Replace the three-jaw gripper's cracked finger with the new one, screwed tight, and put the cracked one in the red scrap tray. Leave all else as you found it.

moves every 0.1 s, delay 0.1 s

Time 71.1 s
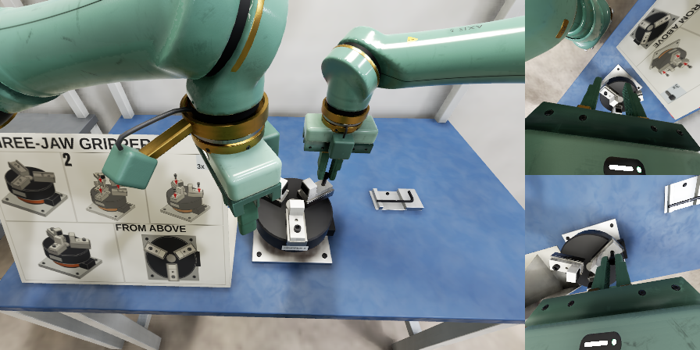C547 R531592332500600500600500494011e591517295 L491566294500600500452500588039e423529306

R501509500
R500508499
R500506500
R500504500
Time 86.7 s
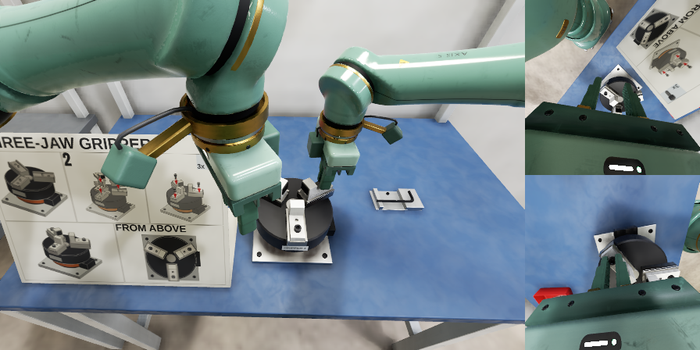C547 R532597332500600500493500400011e593525297 L491566293500600500452500588039e423529306

R501499499500553499500
R501499499500553500500
R501499499500553500500
R501499499500553499500
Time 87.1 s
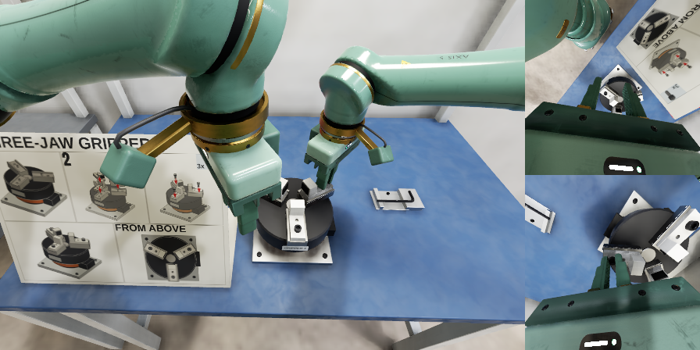C547 R532597332500600500423500436011e593527297 L491566293500600500452500588039e423529306

R501499499500552500500
R501499499500552500500
R501499499500553499500
R500499499500552500500
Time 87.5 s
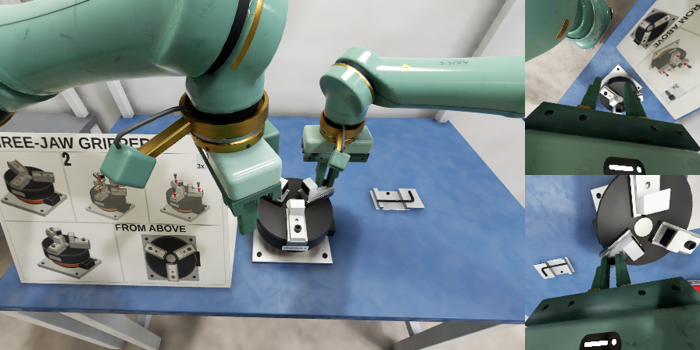C547 R532597332500600500401500512011e594530297 L491566293500600500452500588039e423529306

R500499499500552500500
R500499499500553500500
R500499499500553500500
R500499499500552500500
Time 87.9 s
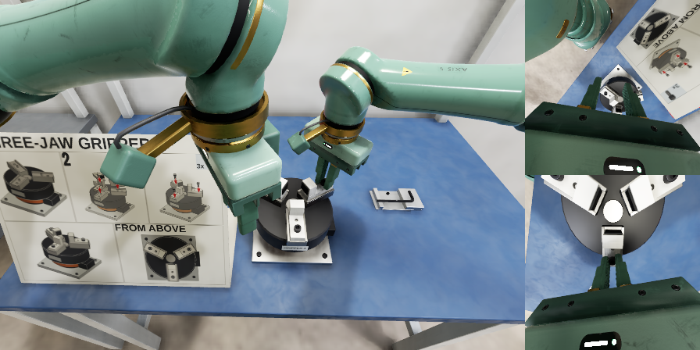C547 R532597332500600500440500580011e595534297 L491566293500600500452500588039e423529306

R500499500500552500500
R500499500500552500500
R500499500500552500500
R500498500500548500500
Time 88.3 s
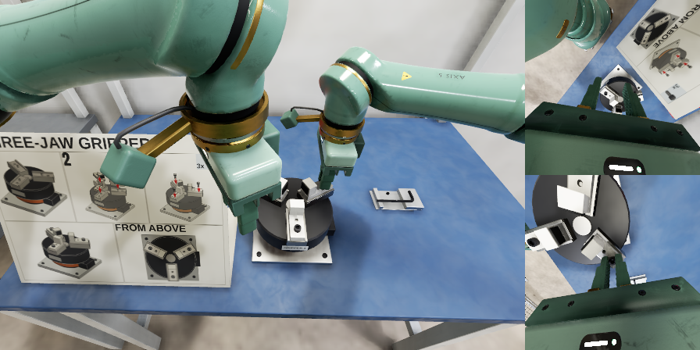C547 R532597332500600500517500599011e595538297 L491566293500600500452500588039e423529306

R500498500500529501500
R500498500500510501500
hold
hold
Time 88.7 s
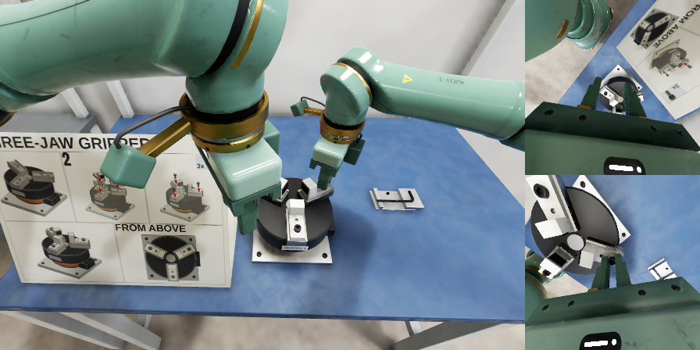C547 R532597332500600500551500586011e595541297 L491566293500600500452500588039e423529306

R500498500500499500515
R500498500500499500512
hold
hold
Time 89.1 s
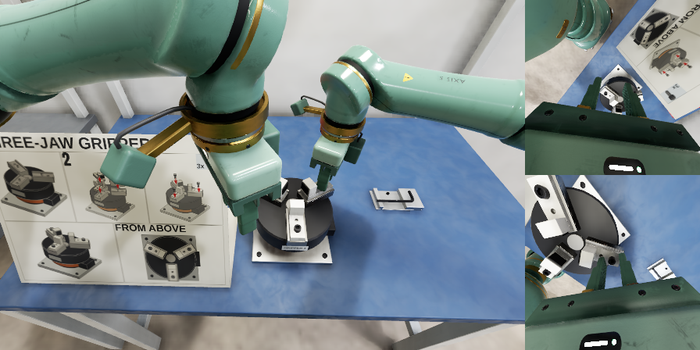C547 R532597332500600500550500586023e595541297 L491566293500600500452500588039e423529306

R500500499500496500500
R500500499500478500500
R500500499500458500500
R500500500500449500500
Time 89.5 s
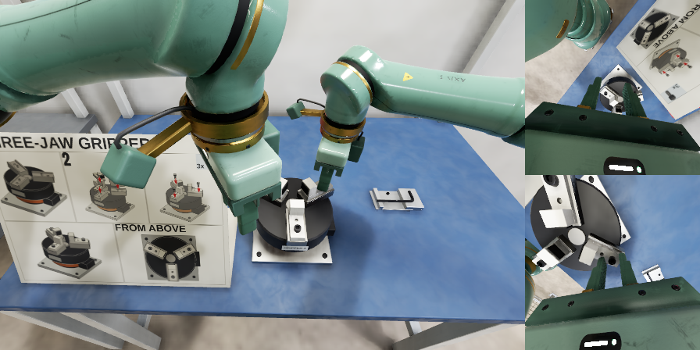C547 R532597332500600500528500596023e595540297 L491566293500600500452500588039e423529306

R500499500500448500500
R500499499500449500500
R500500499500448500500
R500499499500448500500
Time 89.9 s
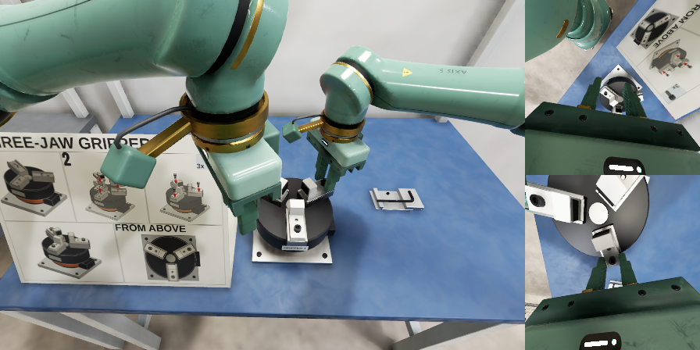C547 R532597332500600499451500587023e595536297 L491566293500600500452500588039e423529306

R500499499500448500500
R500499500501447500500
R500500500500447500500
R500499499500448500500
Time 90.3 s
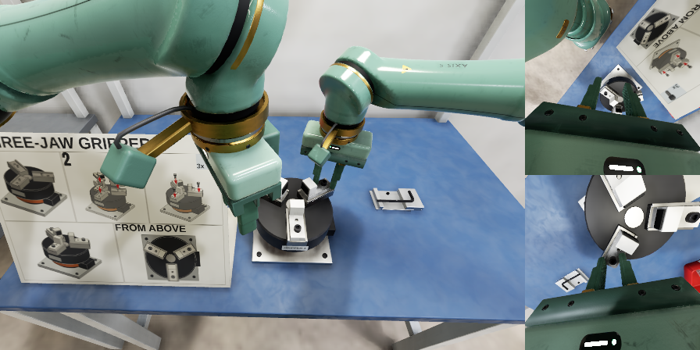C547 R532597332500600500403500525023e594532297 L491566293500600500452500588039e423529306

R500500499500448501500
R500499499500448500500
R500499500500448500500
R499500500500448500500
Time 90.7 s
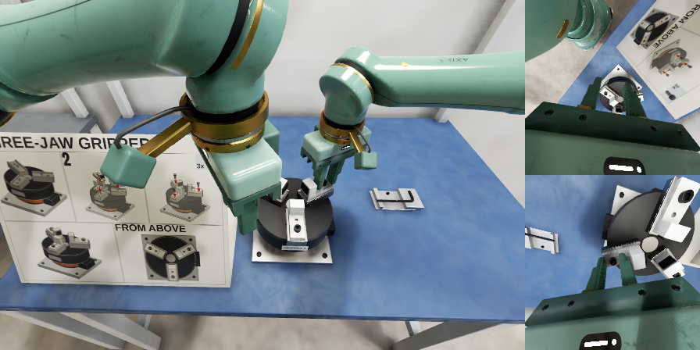C547 R532597332500600500415500448023e594528297 L491566293500600500452500588039e423529306

R500500500500448500500
R500499499500448500500
R500499499500448501500
R500500499499448500500
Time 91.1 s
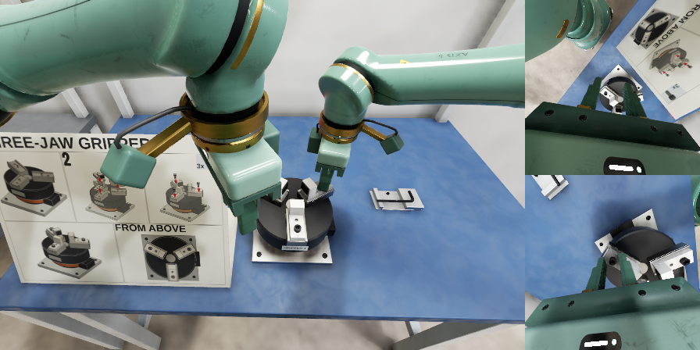C547 R532597332500600500479500402023e593525297 L491566293500600500452500588039e423529306

R500499500500448500500
R500499500500448500500
R500500499500448500500
R500500499500448500500
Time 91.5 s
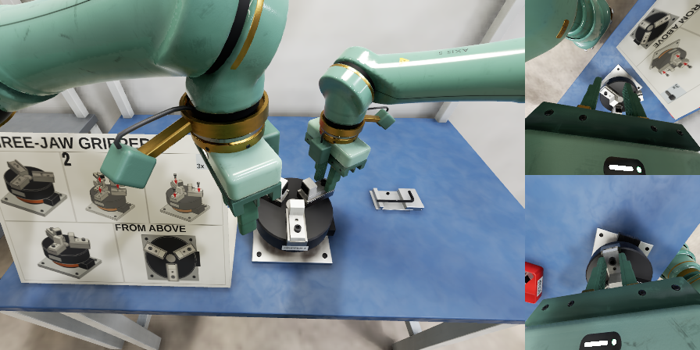C547 R532597332500600500556500417023e592523297 L491566293500600500452500588039e423529306

R500499500500448500500
R500499500500448500500
R500500499499452500500
R500499499500470500500
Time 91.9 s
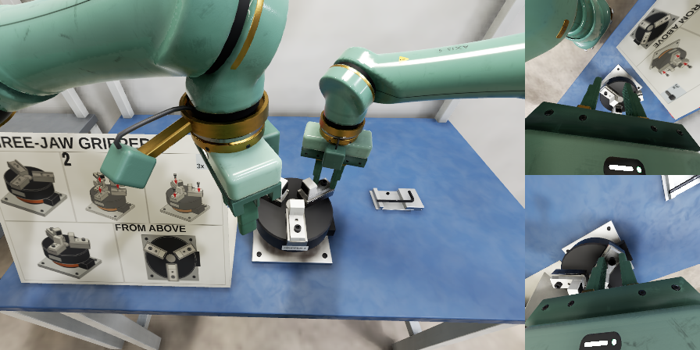C547 R532597332500600500598500482023e591521296 L491566293500600500452500588039e423529306

R500499500500489500500
hold
R500500500500501500476
hold
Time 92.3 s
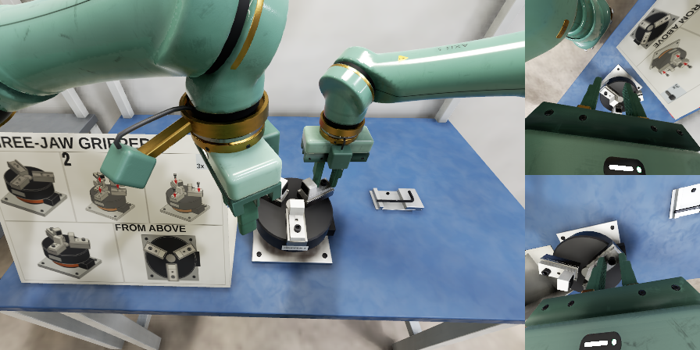C547 R532597332500600500600500500023e591520296 L491566293500600500452500588039e423529306

R500499499
hold
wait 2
R501499499500522500500
R501499499500544500500
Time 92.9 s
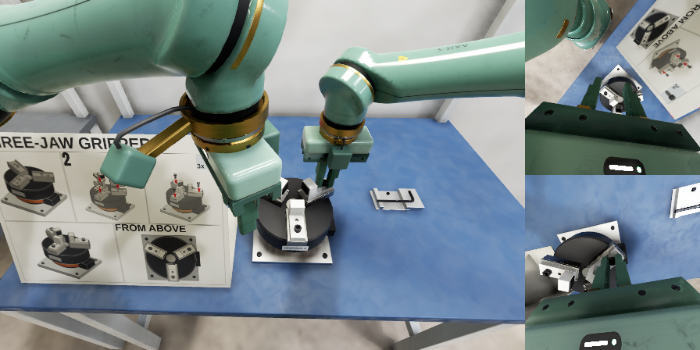C547 R532597332500600500600500499011e591520296 L491566293500600500452500588039e423529306

R501499499500552500500
R501499499500553500500
R501499499500553499500
R501499499500553499500e500500500
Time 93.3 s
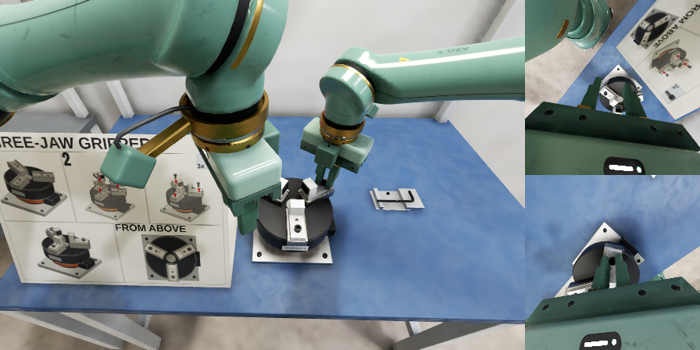C547 R532597332500600500574500433011e592522296 L491566293500600500452500588039e423529306

R501499499500553500500
R501499499500553500500
R501499499500553500500
R501499499500553500500
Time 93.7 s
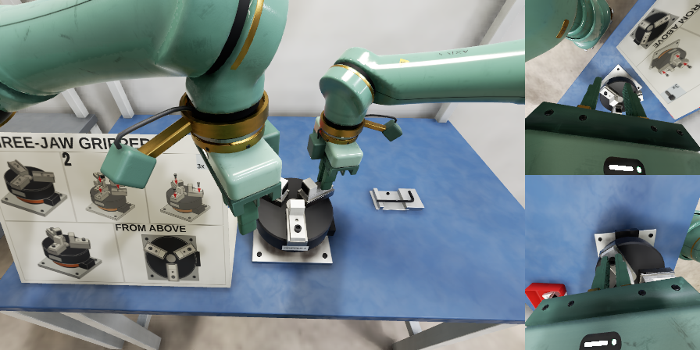C547 R532597332500600500503500400011e593524296 L491566293500600500452500588039e423529306

R501499499500552499500
R501499499500553499500
R500499499500553500500
R501499499500552500500
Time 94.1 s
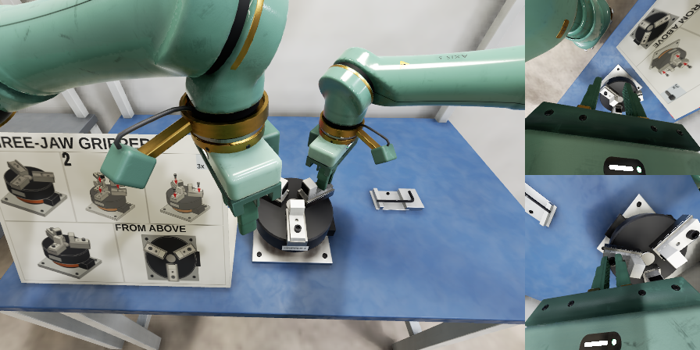C547 R532597332500600500429500429011e593526297 L491566293500600500452500588039e423529306

R501499500500552500500
R501499500500552500500
R500499500500552500500
R500499500500552500500
